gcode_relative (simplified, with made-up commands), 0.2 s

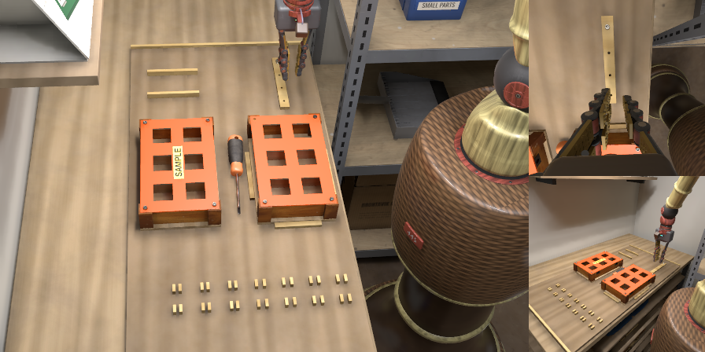R 252 -441 109, 0 1 -100, -93 38 0, 19. Base. Camera 978 623 1208, -35 -55 -75, -87 48 5

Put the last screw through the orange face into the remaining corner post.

G91 G1 X-12.8 Y-47.4 Z-12.1 A0.3 B-0.2 C9.8 S18.8
